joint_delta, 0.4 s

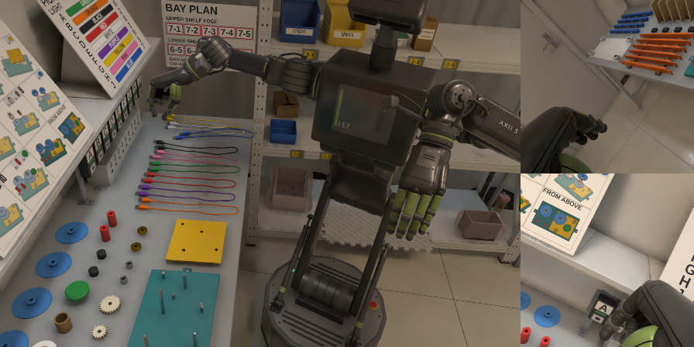R joints 110 96 -83 133 -127 103 -87, 364 -481 339, 31 -9 -94, 39 -89 22, 3, tips 15 33 123, 16 60 124, 6 43 74, -10 40 66, -21 39 59. L joints 103 48 -70 115 76 -98 63, 460 177 372, 0 0 -100, -100 0 0, 96, tips 15 12 123, 21 -106 124, 4 -106 125, -13 -107 122, -28 -104 102. Torso joints 455. Base. Camera 1126 185 889, -73 -34 -60, -46 88 6

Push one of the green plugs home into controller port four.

R479560411531402519663507t499496501i499505501m500500501r500500501l500500501 L500500500499500500499500
